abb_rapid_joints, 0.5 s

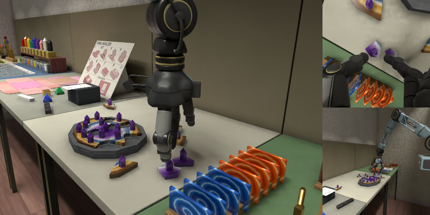R joints 28 48 4 106 -1 26 -57, 650 -271 922, 3 3 -100, 85 53 4, 35, tips 0 -30 176, 30 125 157, 0 28 178, -30 125 157. Torso joints 647. Base. Camera 278 -646 1171, 65 70 -29, 74 -68 1
MoveAbsJ [28.5,47.7,3.7,105.7,-1.1,25.5,-57.1], vmax, fine, tool0;
g_MoveTo 34.9;
Set_thumb [0.0,-30.3,175.6];
Set_index [30.3,124.6,156.9];
Set_middle [0.0,27.9,177.8];
Set_ring [-30.3,124.8,157.0];
Set_torso [646.8];
Set_base [0.0,0.0,0.0];

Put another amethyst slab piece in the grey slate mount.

MoveAbsJ [28.6,48.0,3.7,105.7,-1.7,25.2,-56.6], vmax, fine, tool0;
g_MoveTo 35.5;
Set_thumb [0.0,-30.9,175.5];
Set_index [30.3,124.1,157.4];
Set_middle [0.0,28.4,177.8];
Set_ring [-30.3,124.0,156.7];
Set_base [0.1,0.0,0.0];
